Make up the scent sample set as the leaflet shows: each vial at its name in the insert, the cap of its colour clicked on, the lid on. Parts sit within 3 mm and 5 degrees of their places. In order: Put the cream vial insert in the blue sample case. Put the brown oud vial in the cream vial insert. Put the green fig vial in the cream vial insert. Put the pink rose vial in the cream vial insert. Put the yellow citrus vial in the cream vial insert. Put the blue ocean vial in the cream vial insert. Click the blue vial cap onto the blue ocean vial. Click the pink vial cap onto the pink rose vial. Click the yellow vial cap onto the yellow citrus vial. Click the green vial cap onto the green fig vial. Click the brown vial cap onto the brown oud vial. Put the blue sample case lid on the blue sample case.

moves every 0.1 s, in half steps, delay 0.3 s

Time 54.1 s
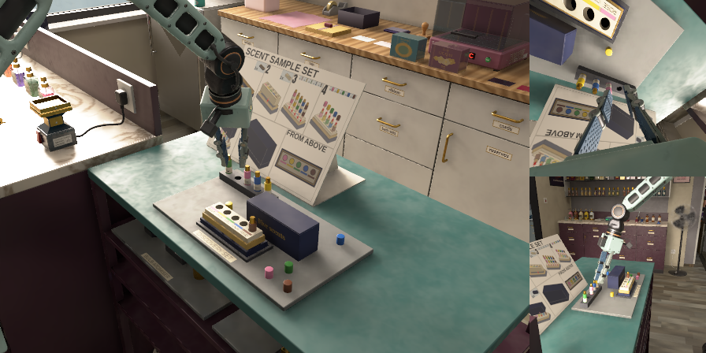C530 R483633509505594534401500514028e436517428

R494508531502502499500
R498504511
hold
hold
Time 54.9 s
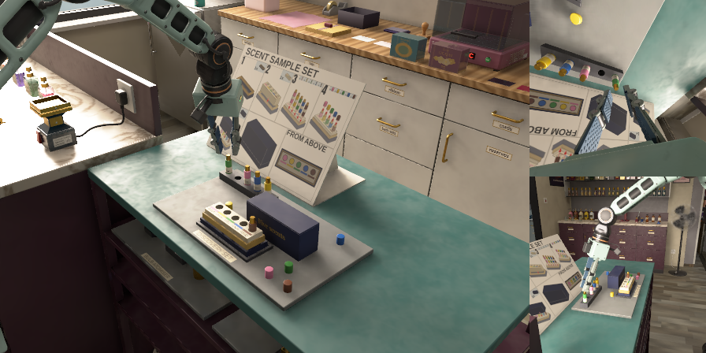C530 R480635523507594534402500519028e433524438

R501530502502500499500
R499526498
R501520497
R502510499
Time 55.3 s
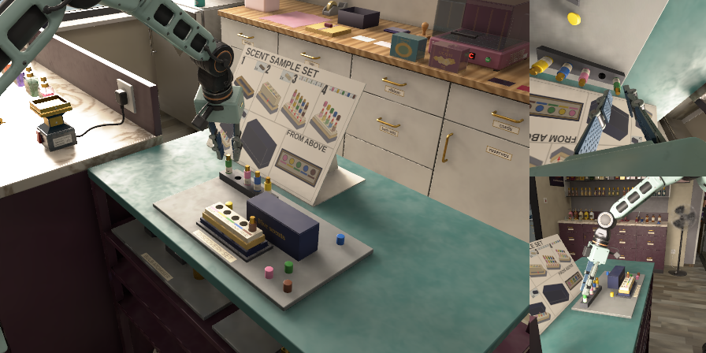C530 R481641523507594534402500519028e434526439

R500504500
hold
hold
R500500500500500500479
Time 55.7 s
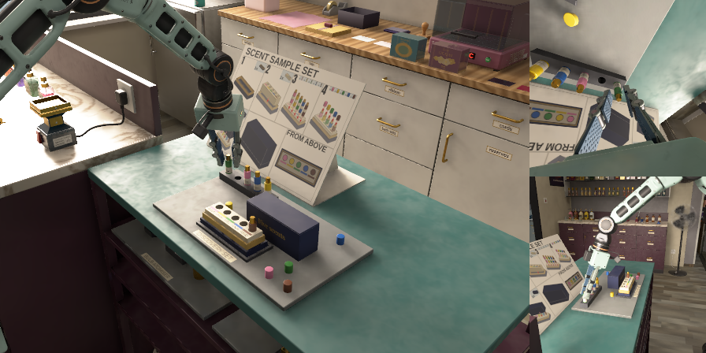C530 R481643523507594534402500519028e435528439

hold
hold
hold
hold
hold
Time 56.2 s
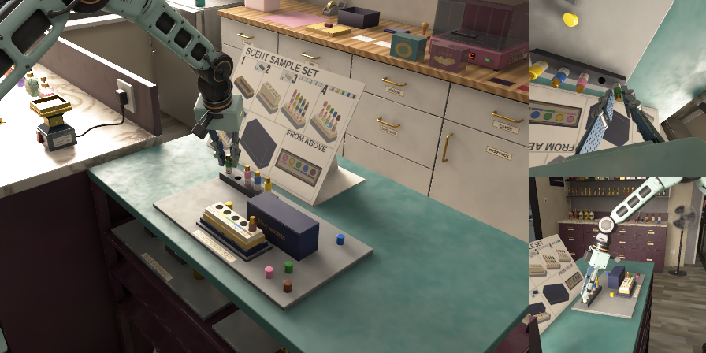C530 R480643523507594534402500519015e435528439

R500490500
R500472500
R501448497
R500426490
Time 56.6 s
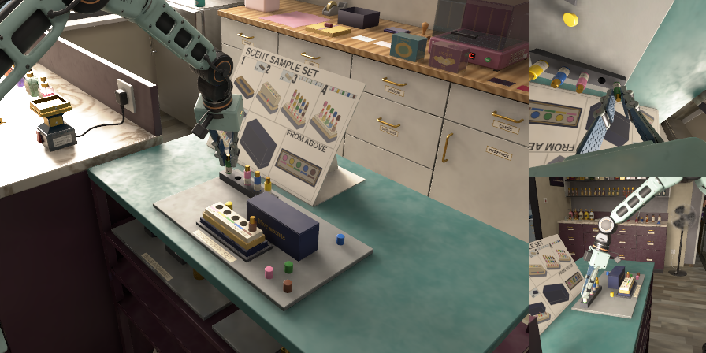C530 R481643523507594534402500519015e434527439

R503430466
R509456431
R511482410
R513494402
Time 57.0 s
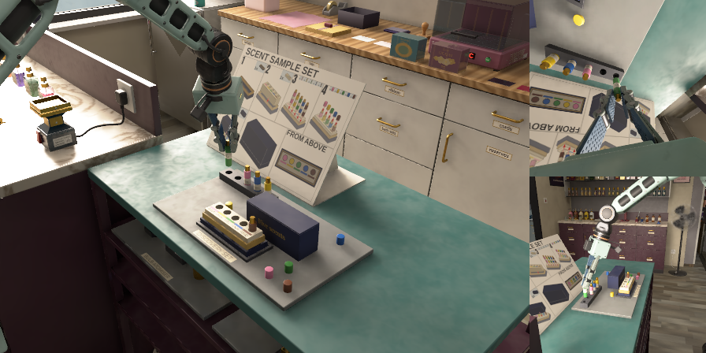C530 R481629520508594534402501520015e431519434

R510498401e499464445
R510500401
R510500401
R510502401
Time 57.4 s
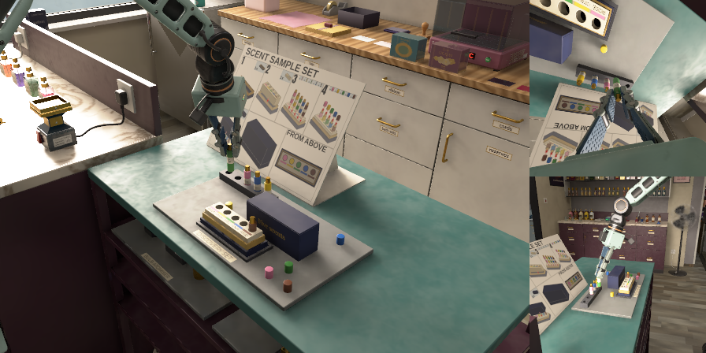C530 R483627499507593535402500520015e432510421

R511506403
R509510407
R509516424
R506522452
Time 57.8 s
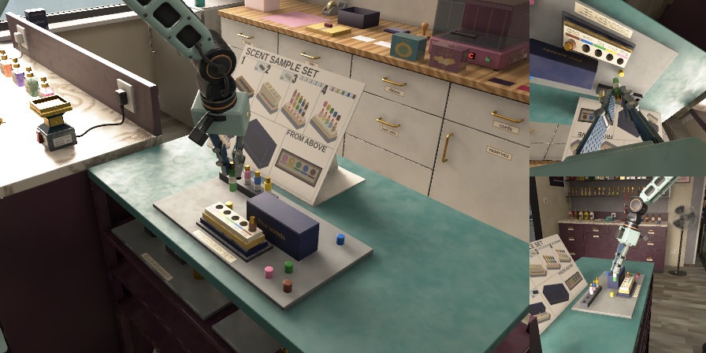C530 R485627478507593535402500520015e432504408

R503520476
hold
R501502497499500498500
hold
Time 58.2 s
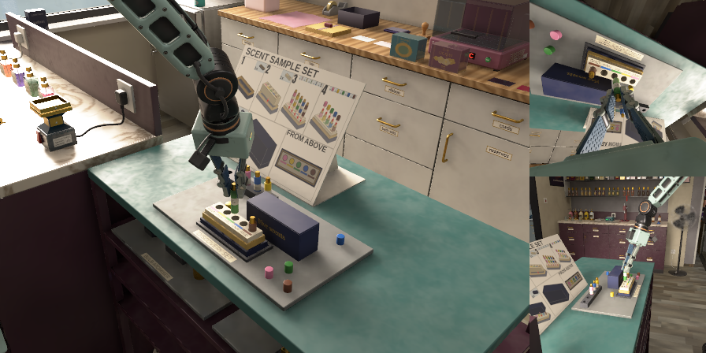C530 R487631466507594535402500519015e435503402

hold
hold
R500502500
R500506500
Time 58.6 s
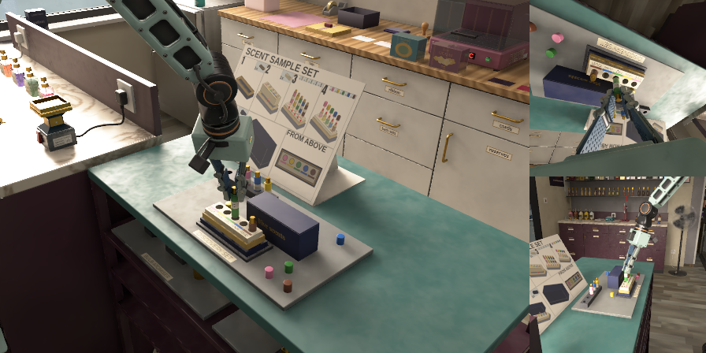C530 R487631466507594534402501519015e434503402

R500510500
R500510500
R500510500
R500512500
R500512500501500497500
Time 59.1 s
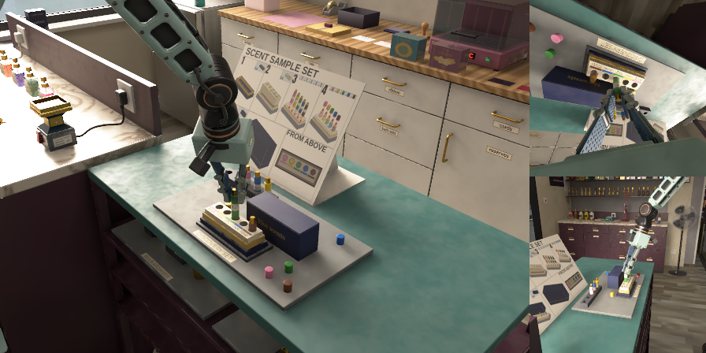C530 R487633466507594534402501519015e436504402

R500510500
R499510498
R502510499
R500512500
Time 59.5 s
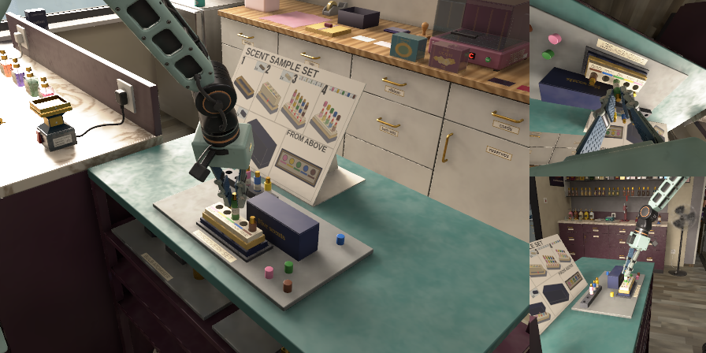C530 R487636466508594534402502519015e437505403

R500510500
R500510500
R500510500
R500512500
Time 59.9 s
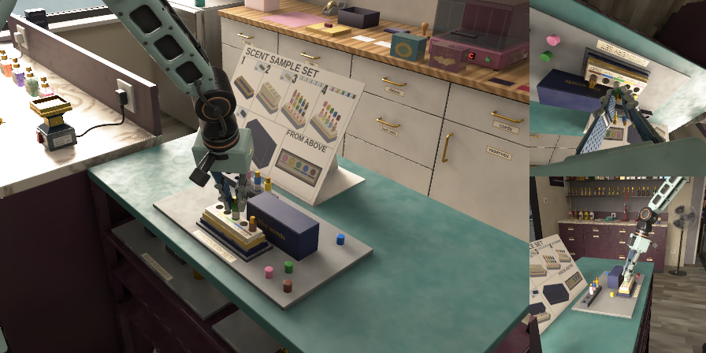C530 R487638466508594534402502519015e438506403

R500512500
R500510500
R500510500
R500510500
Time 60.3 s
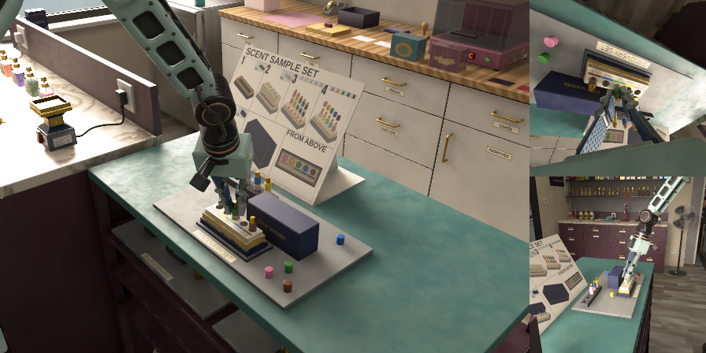C530 R487640466508594534402502519015e440507403

R500508500
hold
hold
R500502500498500501513
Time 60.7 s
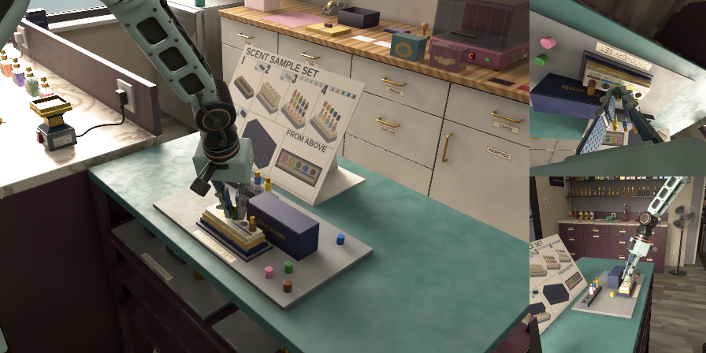C530 R487642466508594535402502519015e441508404

hold
hold
hold
R500490500
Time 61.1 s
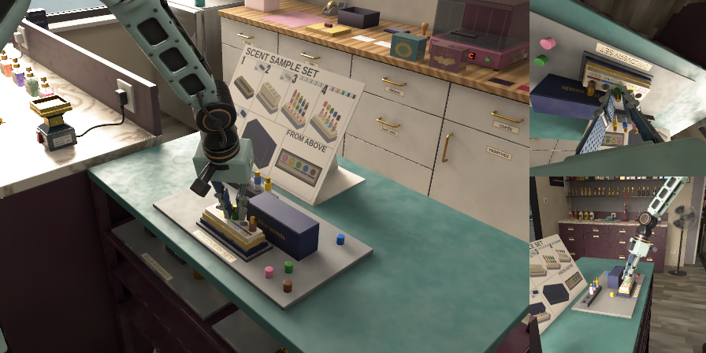C530 R487642466508594534402501519027e441508404

R500472500502500499500
R502458518502498499500
R506458547500492500500
R510468578498486501500
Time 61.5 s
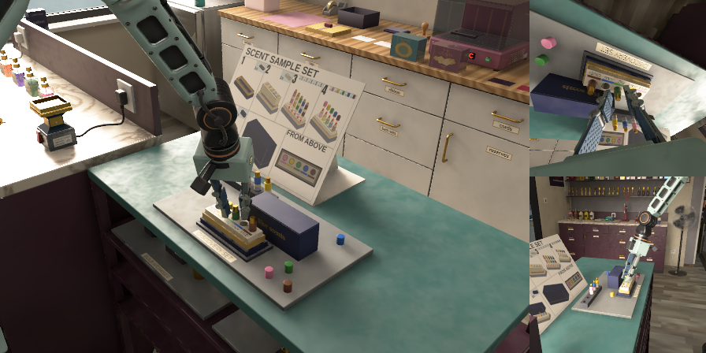C530 R487640466508594534402502519028e439507403

R513484593498484501500
R513494597500484500500
R513500600501482502500
R513502600501482502500
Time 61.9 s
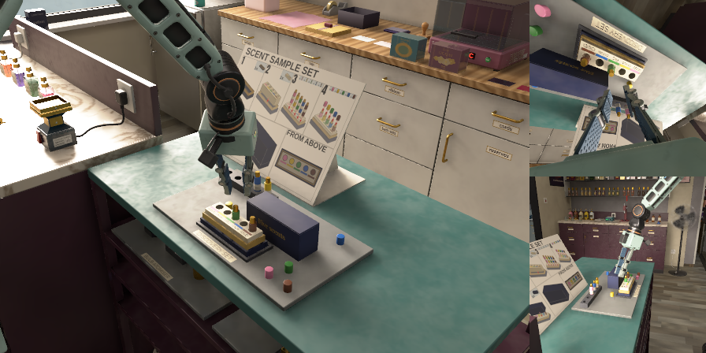C530 R489633480505594534401501511028e438509410

R514504595500484500500
R511506580502488499500
R506510554502492499500
R503508529502494499500
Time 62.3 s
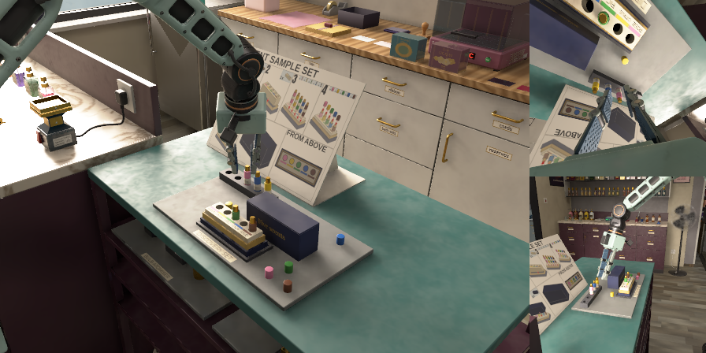C530 R492633501499594534400500498028e443520423

R501504512
hold
hold
hold
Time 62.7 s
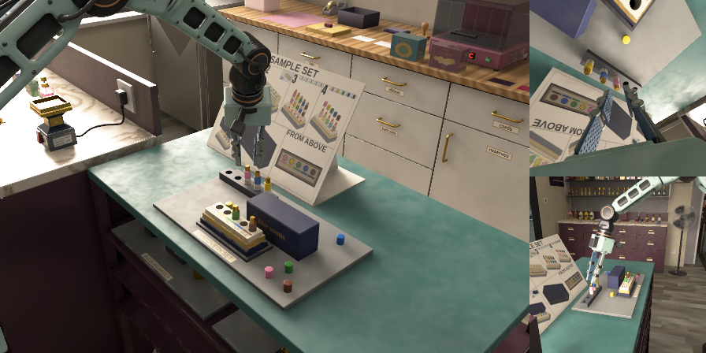C530 R492635509498594534400500493028e445525427

R502512499
R501524502
R501530502
R500530500
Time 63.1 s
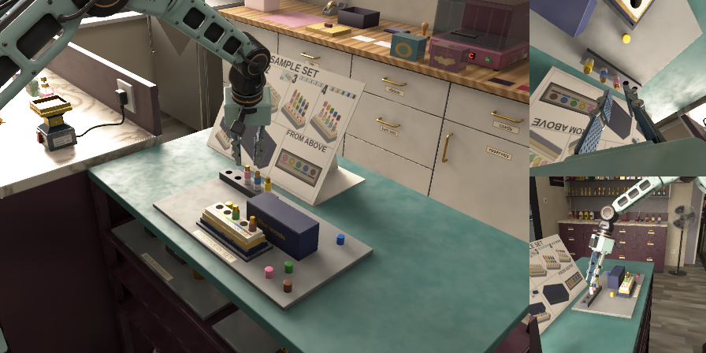C530 R493636509498594534400500493028e445525427

R502526499
R500522500
R500512500
hold
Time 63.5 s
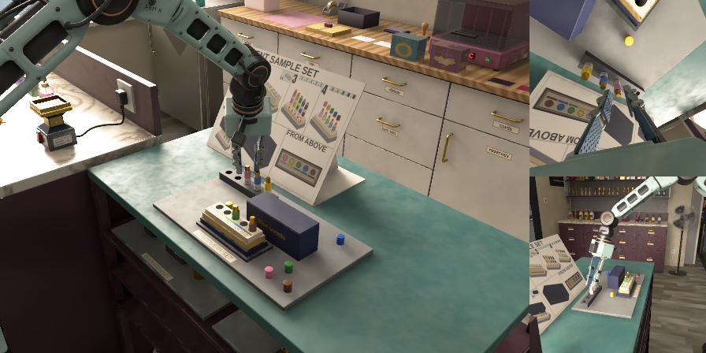C530 R493642509498594534400500493028e447529428

hold
hold
R500500500501500502479
hold
hold
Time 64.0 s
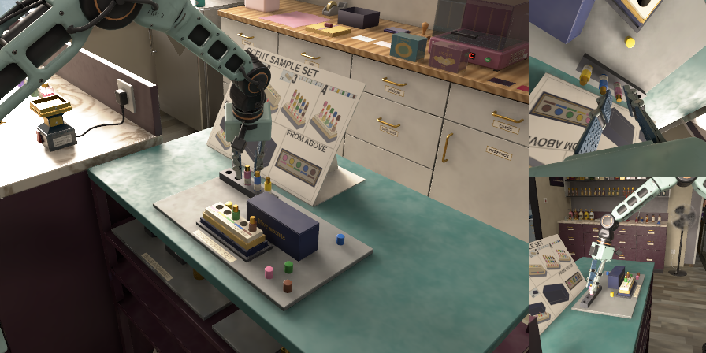C530 R493644509498594534400500493028e447529429

hold
hold
hold
R500496500
